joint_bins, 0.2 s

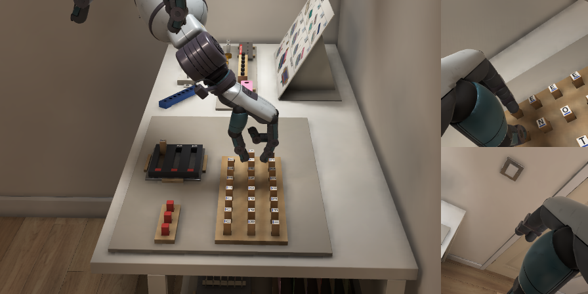R joints 99 50 -64 114 -114 94 -123, 669 -182 523, 0 0 -100, 100 0 0, 119, tips 21 -14 152, 30 130 154, 6 130 155. L joints 98 42 -117 91 44 -51 86, 786 247 95, -1 1 -100, -98 -21 1, 9, tips 21 -37 153, 23 -80 155, 9 -54 93. Torso joints 552. Camera 984 -1036 768, -19 87 -45, 98 21 -1

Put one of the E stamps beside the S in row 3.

128 128 128 128 128 128 128 255 128 128 128 128 128 128 128 128 128 126 117 129 110 135 135 120 20 128 128 128 128 128 128 128 128 128 128
